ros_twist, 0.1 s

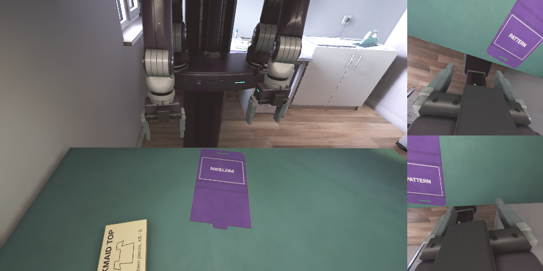R 340 -236 126, 0 0 -100, 0 -100 0, 94. L 337 97 156, 0 0 -100, 0 -100 0, 94. Base. Camera 814 -234 516, -74 19 -64, 20 98 6

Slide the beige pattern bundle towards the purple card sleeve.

right_twist: {linear: {x: -0.004, y: -0.007, z: -0.073}, angular: {x: 0.00, y: 0.00, z: 0.00}}
right_gripper: {position: 0.094}
left_twist: {linear: {x: 0.001, y: -0.001, z: -0.082}, angular: {x: 0.00, y: 0.00, z: 0.00}}
left_gripper: {position: 0.094}
cmd_vel: {linear: {x: 0.000, y: 0.000}, angular: {z: 0.00}}
